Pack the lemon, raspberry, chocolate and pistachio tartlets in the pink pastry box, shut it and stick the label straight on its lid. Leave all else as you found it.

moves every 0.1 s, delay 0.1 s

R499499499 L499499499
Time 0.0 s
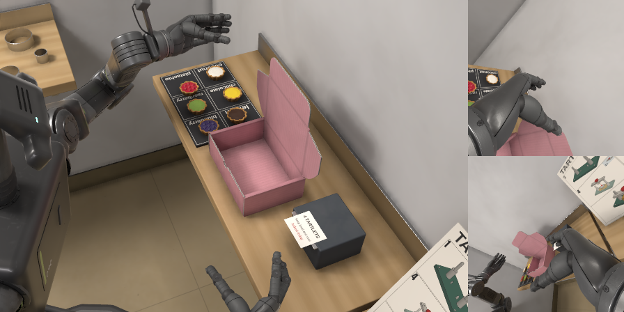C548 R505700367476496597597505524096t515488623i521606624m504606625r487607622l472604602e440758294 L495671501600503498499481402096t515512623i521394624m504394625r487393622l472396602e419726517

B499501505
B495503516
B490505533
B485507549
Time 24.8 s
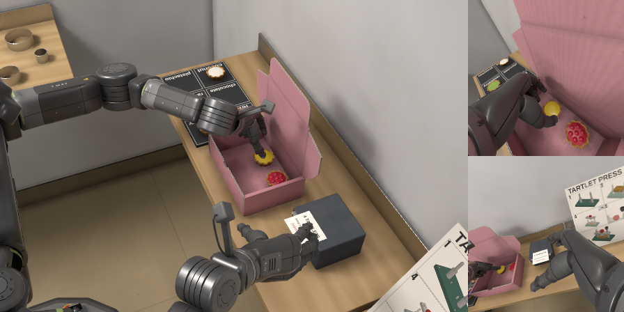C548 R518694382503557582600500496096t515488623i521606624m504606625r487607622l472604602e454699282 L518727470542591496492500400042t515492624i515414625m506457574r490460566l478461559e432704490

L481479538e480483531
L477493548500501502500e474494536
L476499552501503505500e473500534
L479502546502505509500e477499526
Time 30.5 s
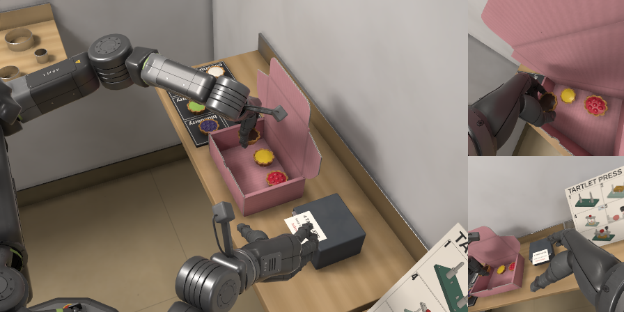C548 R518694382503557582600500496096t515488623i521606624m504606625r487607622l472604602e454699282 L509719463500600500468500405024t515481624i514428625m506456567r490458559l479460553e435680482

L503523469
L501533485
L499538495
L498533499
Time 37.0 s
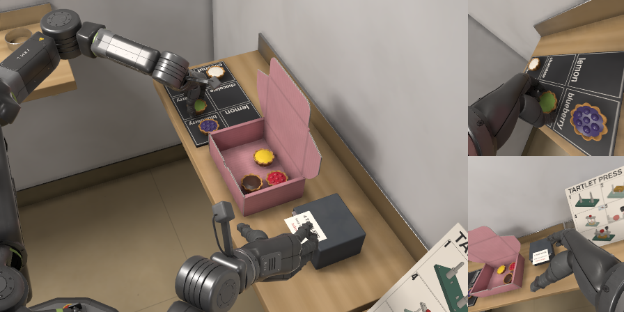C548 R518694382503557582600500496096t515488623i521606624m504606625r487607622l472604602e454699282 L476741514500600500468500405027t515483624i515426625m506457573r491460565l479461558e395691524

Li501506500m500500497l501500498
Lm500500497r499500497l501499498
hold
L499495500t500494499m500499498r500499498l500499498
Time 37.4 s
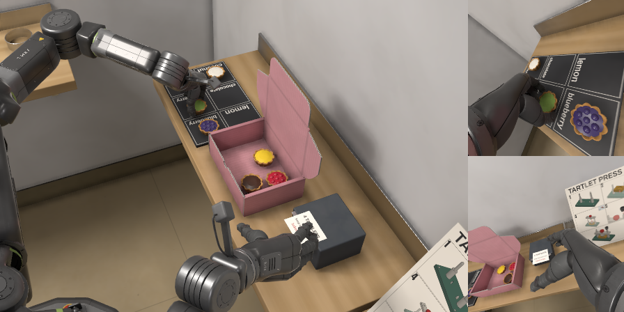C548 R518694382503557582600500496096t515488623i521606624m504606625r487607622l472604602e454699282 L476741514500600500468500405027t515483625i515426625m506456569r490460561l479461556e395691524

L499487500e501491499
L502478498
L508470495
L519470488
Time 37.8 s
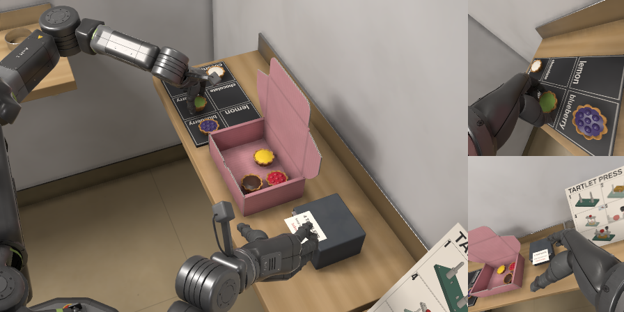C548 R518694382503557582600500496096t515488623i521606624m504606625r487607622l472604602e454700282 L476736514500600500468500405027t515483624i515426626m506455567r491459560l479460554e396688524

L532474479
L541479473
L545481471e544488466
L541483467e539487464
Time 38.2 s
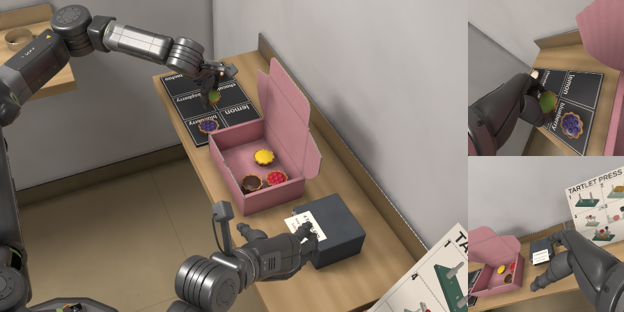C548 R518694382503557582600500496096t515488623i521606624m504606625r487607622l472604602e454700282 L488726507500600500468500405027t515483624i515426626m506455567r491459560l479460554e408683516

L534484461
L524487454
L514492449
L506497447
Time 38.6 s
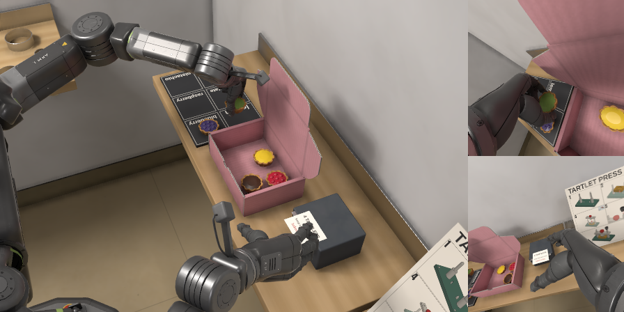C548 R518694382503557582600500496096t515488623i521606624m504606625r487607622l472604602e454699282 L503720491500600500468500405027t515483624i515426626m506455567r491459560l479460554e423679501

L500500446e517496473
L497509453e513494477
L496521468e509500485
L497533484e506511494
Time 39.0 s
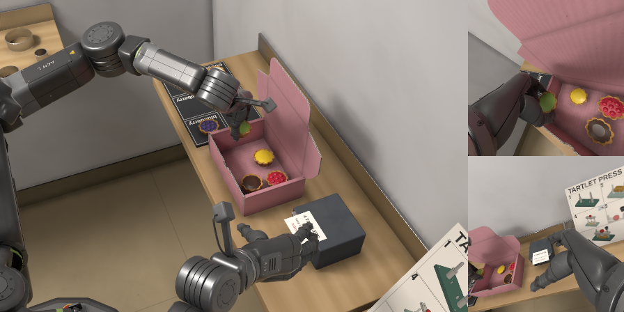C548 R518694382503557582600500496096t515488623i521606624m504606625r487607622l472604602e454699282 L504721470500600500468500405027t515483624i515426626m506455567r491459560l479460554e430678491

L498538494t501495500r499499499e504518499
L498535500e503518501
L499526501
L499518501t500497500i500503500
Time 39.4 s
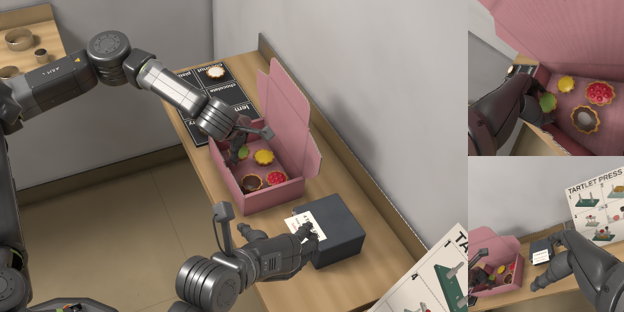C548 R518694382503557582600500496096t515488623i521606624m504606625r487607622l472604602e454699282 L504735466500600500468500405027t515483625i515426626m506455567r490458559l479459554e432683489

L499513500t499500500i500499500r501500500
L498510500t500501500
Lt500502500i500499500
Lt500502500i500498500
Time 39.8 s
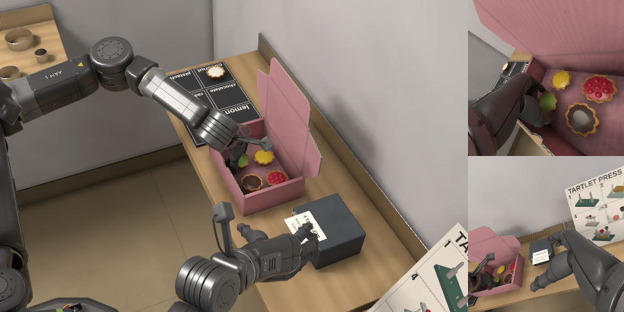C548 R518694382503557582600500496096t515488623i521606624m504606625r487607622l472604602e454700282 L504742465500600500468500405029t515484625i515424626m506455567r491458559l479459554e432687490

L499498501t500503500i500497500
Lt500505500i500494500m500501503r499500502l500500502
Lt500503500m500501505l499500503
Lm500500505l500500503
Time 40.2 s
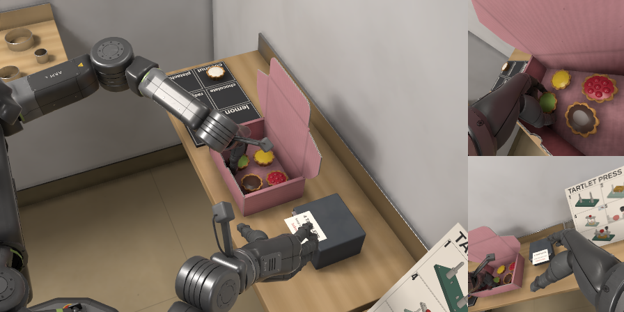C548 R518694382503557582600500496096t515488623i521606624m504606625r487607622l472604602e454700282 L504742466500600500468500405034t515487625i515421626m506456567r491458559l479460554e432687490

Lm500500504r500500502
Ri499500500m500493500r500499500 Ll500500502
Ri497500500m500467494r500480501l501492504 Lm500500502r500500502
Ri495500500m501445473r501448487l503463506 Lr500500502
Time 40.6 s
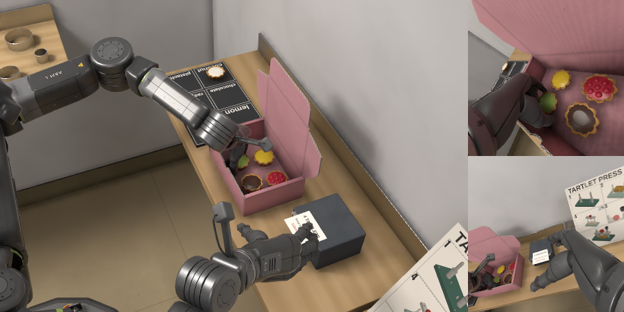C548 R518694382503557582600500496096t515488623i521606624m504605625r487606622l472604602e454700282 L504742466500600500468500405037t515489625i515418626m506456573r490458562l478460557e432687490

Ri495500500m502450457r502438457l507439486 Lr500500502
Rm502473461r502459447l506447460 Ll501501501
Rl505474456 Lr500501501
Rm500498493r501499488l501496474 Lr500501501
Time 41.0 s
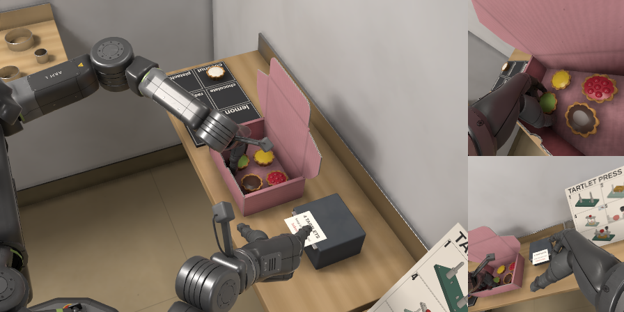C548 R518694382503557582600500496072t515488623i515605624m506545585r489541583l478543589e454700282 L504742466500600500468500405037t515489625i515418626m506456574r490458564l478460558e432687490

Rm500499495r500500498
Rr500500498 Lr500501501
Rm500500497r500500498l500500498
Rr500500498
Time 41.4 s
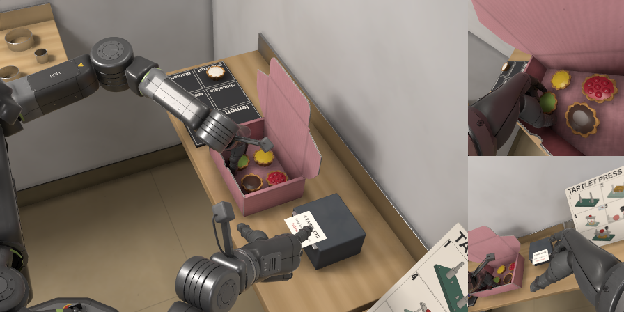C548 R518694382503557582600500496072t515488623i515605624m506543576r490540569l479539563e454700282 L504742466500600500468500405037t515489625i515418626m506456574r490459566l479461559e432687490

Rr500500498l500500498
Rl500500498
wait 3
R497505505498499498500t500505502i500489502 Lt500501500i500498500
R495513512496497495500t500511502i500483502 L499498500
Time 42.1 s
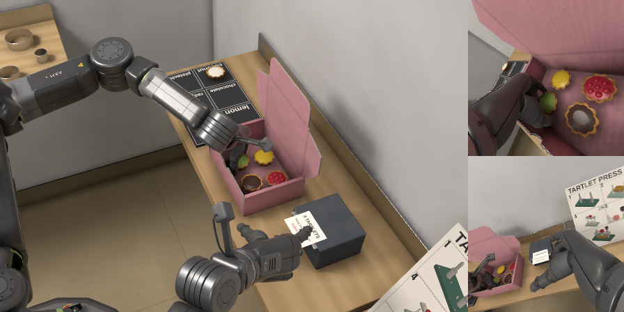C548 R518694382503557582600500496072t515488623i515605624m506544575r490540566l479539560e454700282 L504742466500600500468500405037t515489625i515418626m506456574r490460566l479461559e432687490

R491522524494495492500t500511501i500484501 L499491501
R488526534491494489500t500512500i500489500 L499482501
R484526542489494486500t500510500i500489500 L499470501
R482523547489494485500t500511500i500489500 L498461501499501499500t500498500i500502500
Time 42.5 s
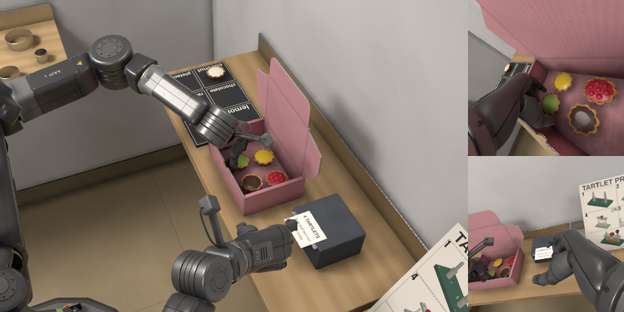C548 R515704392505565576599487504047t515502625i515585626m506544575r490540566l479539560e457703285 L504737466500600500468500405038t515490625i515416626m506456574r490460566l479461559e432685490

R481517550489493485500t500511500i500489500 L497454503499504497500t500492500i500507500e492475505
R480513553488493485500t500510500i500489500e533513544 L496454506498507494500t500489500i500511500
R480508555487493485500t500510500i500494500 L496459508497511491500t500490500i500511500
R479505556487494485500t500509500i500495500 L495465511495513489500t500498499i500504499
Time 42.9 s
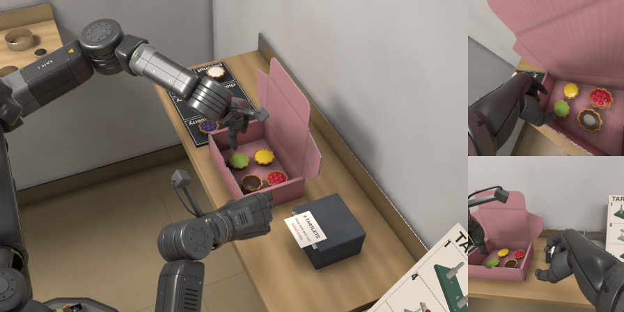C548 R508711412513574565593469517028t515515625i515572626m506543574r490540566l479539560e469709299 L503720467506600498462500408026t515481625i515425626m506456574r490460566l479461559e429677492

R479502556488494485500t500505500i500498500 L495469512495514489500t501495499i501507499m500500497r500500497l500500498
R480501554489494486500t500508498i501487497m500500499r500500499l500500498 L495470512495514488500t500498500i500502500m500501500r500499500l500500501
R485507542491495490500t500502500i500499500m501500500r500500499l500500499 L495471511495514488500t500497500i500504500m500501500r500499500l501500500
R490514527494497493500t500504499i500497499 L495471511495514488500t500500501i499499500m500500502r500500502l500500501
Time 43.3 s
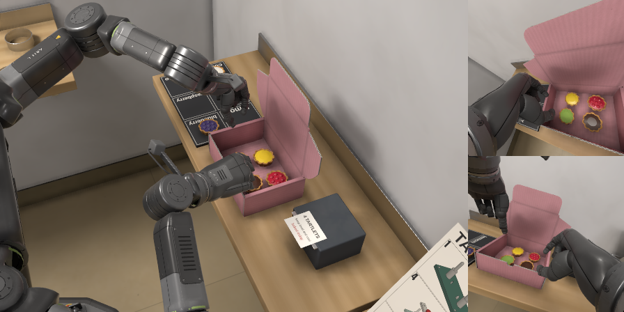C548 R501713433523581554584455531014t515524624i516563624m506543574r490540566l478539559e481711322 L502708471520597489445502417018t515477624i516431625m506457573r490460565l479461559e419674504

R496520512t501512497i501492497m500500498r500501498l501501499 L495471510496514488500e473502524
R499519504t500501500i500503500m499500500r500500501l501500501 L496472510496514488500e473502522
R500512499r500500501 L496472510495514488500t500500499e473505521
R500505499i499508502l500500501 L496472511495514488500e475508519
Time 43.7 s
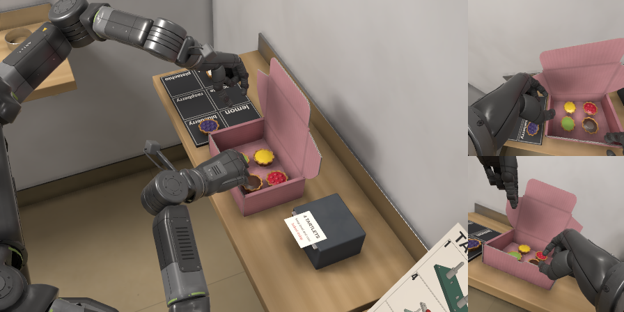C548 R500721438526582552581453534009t516530623i516563624m506543573r490540565l479539559e482714330 L501696475533592478430508429019t515477625i515430625m506457574r490460566l478461559e408674514

Ri499503501 L496472511495514488500e476509517
L498473512496514488500e478510515
L501473512495514488500
L505473513495514488500
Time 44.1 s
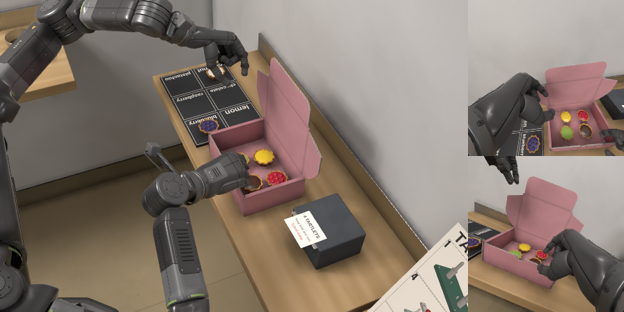C548 R500721438526582552581453534015t515526624i515568625m506543574r490540566l479539560e482715329 L501685480542584465419517443019t515477624i515430625m506457574r490460566l478461559e398677520

L512474515495514488500
L519475518496514488500
L530482519496511490500
L537489517497508492500
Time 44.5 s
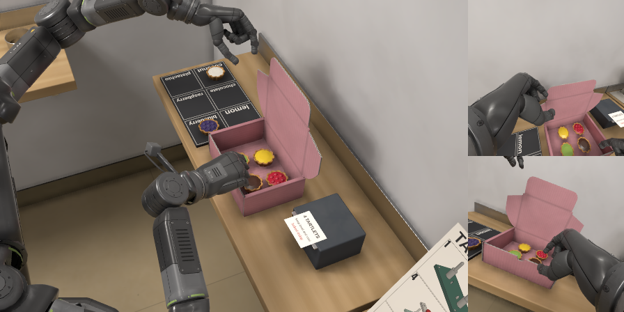C548 R500721438526582552581453534015t515526624i515568626m506543574r490540566l479539560e482715329 L507675486546574451413527459019t515477624i515430625m506457574r490460566l478461559e396682523

L533496511
L523499506500501498500
L511499502
hold
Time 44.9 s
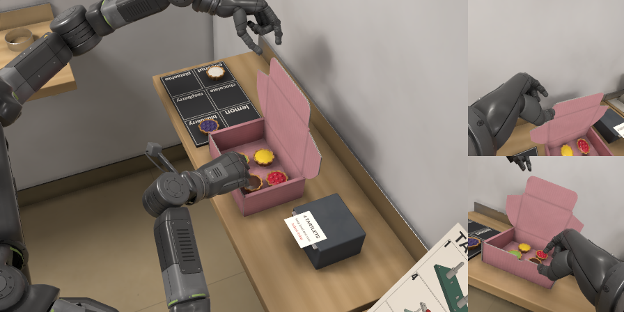C548 R500721438525582552581453534015t515526624i515568626m506543574r490540566l479539560e482715330 L519673490547571447412530463019t515477624i515430625m506457574r490460566l478461559e405684518

hold
hold
hold
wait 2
R500499498 L499498498
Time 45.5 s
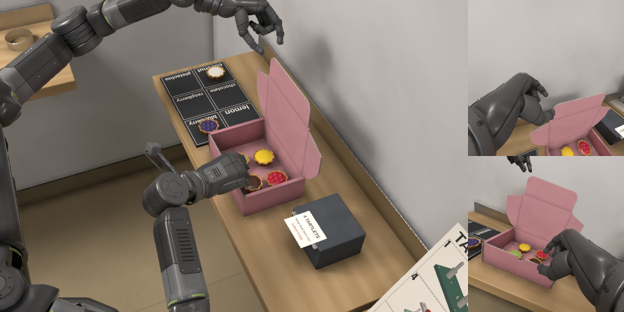C548 R500721438526582552581453534015t515526624i515568626m506543574r490540566l479539560e482715329 L520673490547570447413531462019t515477624i515430625m506457574r490460566l478461559e406684517

hold
hold
hold
R499506500 L501504494e499499500
R499514501t500503500i500497500 L503509490t500498500i500502500
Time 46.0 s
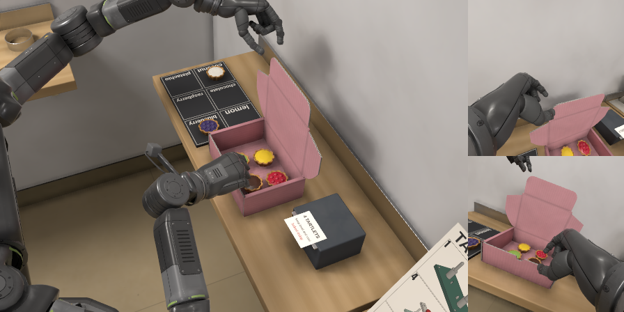C548 R500721438526582552581453534015t515526624i515568626m506543574r490540566l479539560e482715329 L520673490547571447413531462019t515477624i515430625m506457574r490460566l478461559e406684517

R500519501t500505500i500495500 L504513488500501500500t500493500i500508500
R500518501i500495500 L504512487t500489500i501511500
R500516501t500504500i500494500e500498498 L504512488t500498500i500502500r500500499
R500512500t500503500i500495500e502488497 L503509490t501492498i501508497m500500498r500500498l501500499
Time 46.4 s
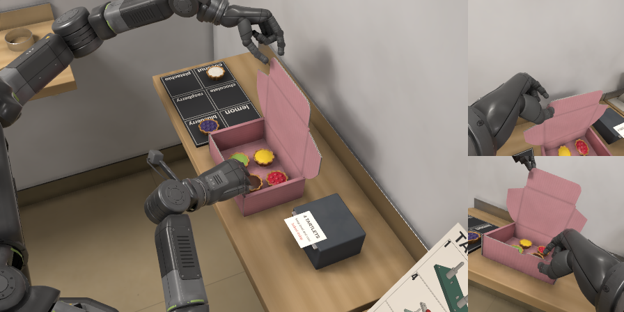C548 R500728439526582552581453534009t515530624i515564626m506543574r490540566l479539560e481719329 L521678486547570447412530463009t515471624i515436625m506457574r490460566l478461559e407685517

R500506499t500503500e502488498 L501505494t500499500i500502500m499500500r499500500l501500500
Rt500501500i500497499 Li500502501m499500500r500500501
Rt500507498i501491497m500500499r500500499l500500499 Lt500500501m500500501r500500501l500500501
Rt499503500i500497500m500500501r500500501l501500500 Lt500499500i500502499
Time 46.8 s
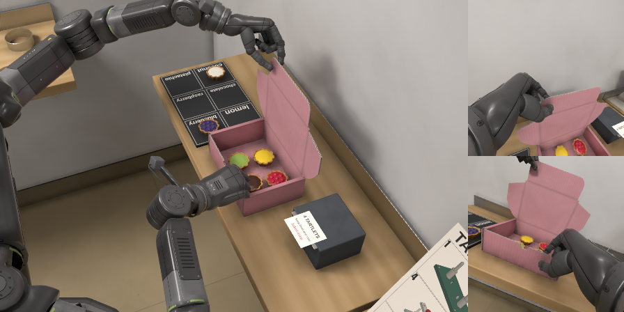C548 R500732439526582552581453534004t515533624i516559625m506543574r490540566l479539560e481716328 L523681484547570447412531463004t515467624i516440625m506457574r490460566l479461559e407686517

Rt500503501i500500501r500500501 Lt500491498i501509497m501500498r500500498l500500499
Rt500501501i499505501m500500501 Lt499497500i500504500m501500500r500500499l500501500
Rt501504498i501495498m500500499r500500499l500500499 Lt500498501i500501501m500500501r500500501
Rt501511495i502487495m500500497r500500497l500500497 Lt500501501i500498501r500500501l500500501
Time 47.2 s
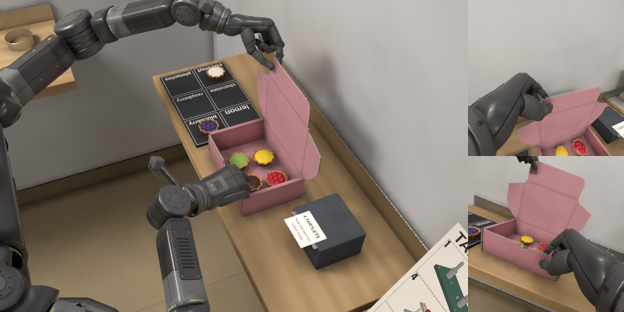C548 R500732439526582552581453534000t515536625i516557625m506543575r490540567l479539560e481716328 L523681484547570447412530463000t515463623i516446624m507456573r490460565l479461559e407686517

R500499499t502516493i503482493 Lt501491497i501508497m499500498r500500499l500499499
Rm500500497r500500497l501500497 Lt502483494i503516494m500500497r500500497l501500497
Rm500500497r500500497 Lt500501501i500499501m500500501r500500501l501500500
Rt501514495m500500497r500500497l501500498 Lt500495499i500503499m500500501r500499500
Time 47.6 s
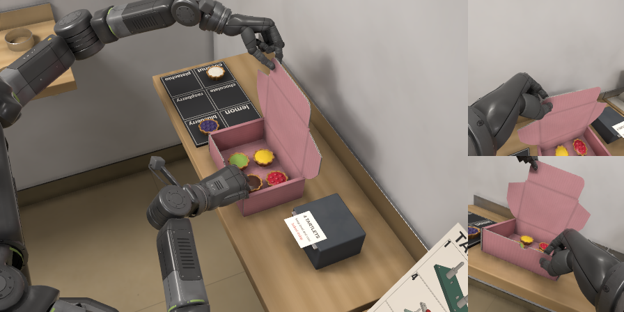C548 R501732439525582552582453534000t516540623i517553624m506543572r490540563l479539557e481716327 L523681484547570447412530463000t516461623i517447624m506456573r490460565l479461558e407686517

Ri503485494m500500497r500500497l500500498 Lt501488496i502511495m500500497r500499498l500499499
Ri503484493m500500497r500500497l500500498 L499499499501500499500t501482493i503517492m500500497r500500497l500500497
L498499499502500497500m500500497r500500497l501500497
Rt500515494m500500497r500501497l500501498 L497500499503500494500t501483493i502517493m500500497r500500497l501500498
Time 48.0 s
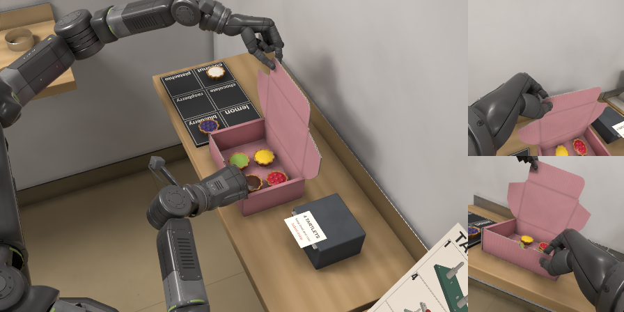C548 R501732439525582552582453534000t516540623i518553625m506544568r490540560l479539554e481716327 L523681484547570447412531463000t516460624i517447624m506456571r490459563l479460557e407686517

L495500499504500491500l501499498
Rm500500497 L494501498505500488500i500517492m500500497r500500497l500500498
L494501498505500487500t496482493m500500497l500500498
Ri503483493m500501498r499501499l500501499 L494502497505500486500m500500497r500499497l500500498
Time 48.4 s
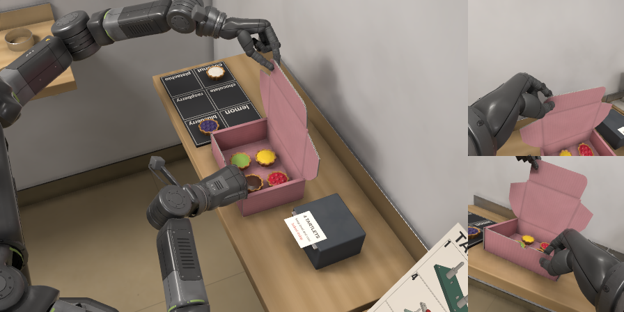C548 R501732439525582552581453534000t516540623i517553624m506544565r490541557l479540552e481716327 L522681484555567451417542465000t521461624i526448625m506456568r490460560l479460554e404689519

L494502497506500486500
L493502497506500486500t498483493i497518491m500499498l500499498
Rr500502499 L493502497506500486500m500499498r499499498
L493503497506500486500
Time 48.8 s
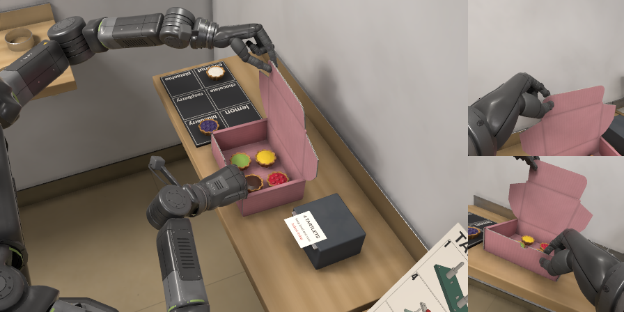C548 R501732439525582552582453534000t516540623i517553625m506545563r490541556l478541551e481716328 L520682483567559456426560469000t519460624i522446625m506456565r491459557l479460552e400695522

L493504497506500486500
L493505497506500486500i500518492r500499499l500499500
L494505498506500486500
L494506498505500486500
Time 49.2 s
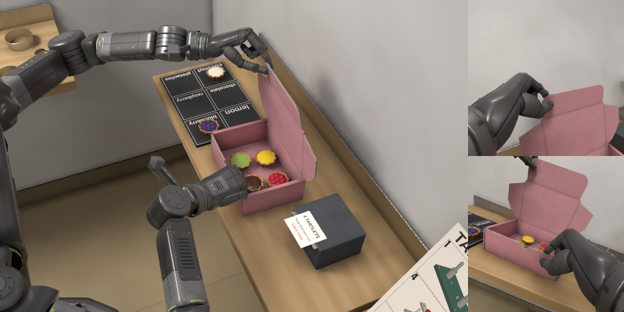C548 R501732439525582552582453534000t516540623i517553625m506545563r490543556l478541551e481716327 L517682481578549460440575474000t519459623i520445625m506455563r490458556l478459551e397705523

L494506497505501486500t496485494i497520490
L494507497506501486500
L494510497506500487500
L494514498505500488500i503520492
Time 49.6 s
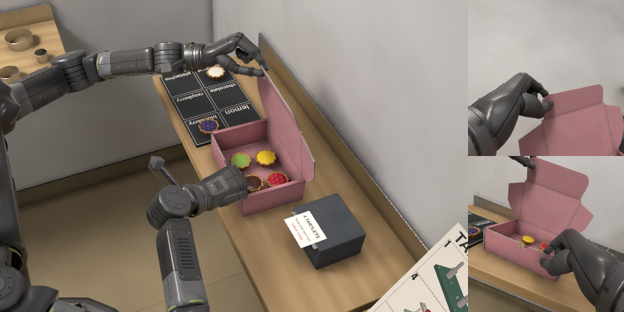C548 R500732439525582552582453534000t516540623i517553625m506545563r490543556l478541551e481716328 L515683480585536462455587481000t519459623i517444625m506455563r490457556l478458551e396718520

L493519498503500491500
L493523499502501494500t498489496
L495524499500501497500
L498523500t497495498i503517493
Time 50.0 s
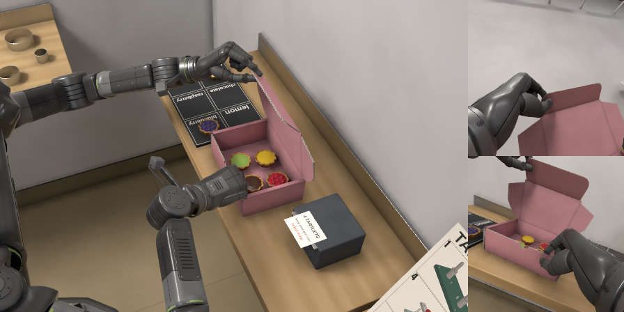C548 R500732439525582552582453534000t516540623i517553625m506545563r490543556l478541551e481716328 L511687479589525463468594487000t520454622i516443626m506455563r490457556l478458551e394731516

Rt500514495i503482492l500501500 L501519501t499499499i501506498
L501512501500500501500t501500500i500500499
L501507501t502499499i500499500
L500506501t501500499i500500499
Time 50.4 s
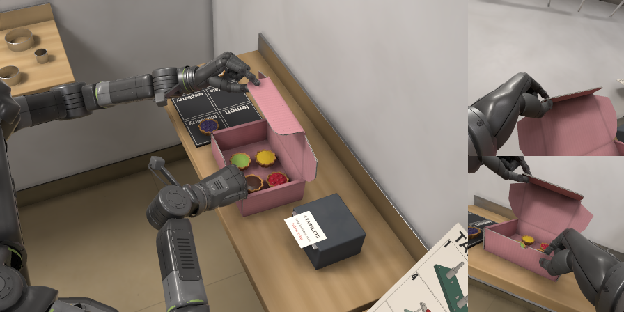C548 R501732439525582552582453534000t516539623i516552625m506545563r490543556l478542551e481716328 L511693478589524462469594487000t518457623i516441626m506455563r490457556l478458551e392736514

L501506501t500502499i500501499
L501506501t499507501i499499499m500500502r500501501l500501501
L501506501t498509502i500501499m500501505r500503503l500500503
L501506501t497509502i500504498m500501504r500502506l500501503
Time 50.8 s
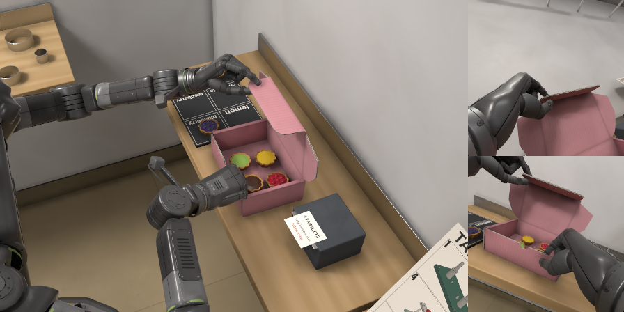C548 R501732439525582552582453534000t516539623i517553625m506545563r490543556l478542551e481716328 L510695478589524462469594487000t519458622i515433627m506455563r490458556l478459551e392737513

L501506501t497507502i500507498m500501507r500501504l501502506
L501506501t498505501i501508498r500500503
L500506501i501509498m500500505r500499504l500500503
L500506501i501510498r500500504l500500502
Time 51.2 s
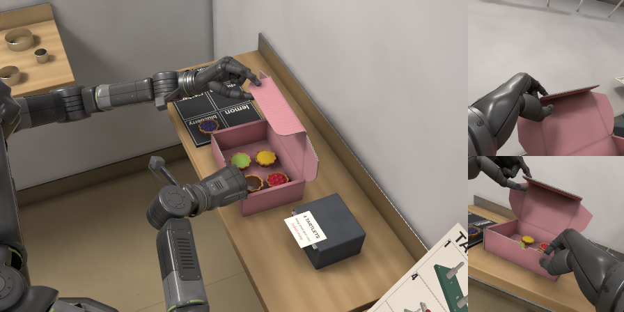C548 R501732439525582552582453534000t516539623i517553625m506545563r490543556l478542551e481716328 L510696478589524462469594487009t516468624i515432626m506457571r490460561l479461557e391738513

L500506501t499501500i500510498m500499502r500500502
L501506501i500510498r500500502
L501506501499499502500
L501506502498499503500i501508498
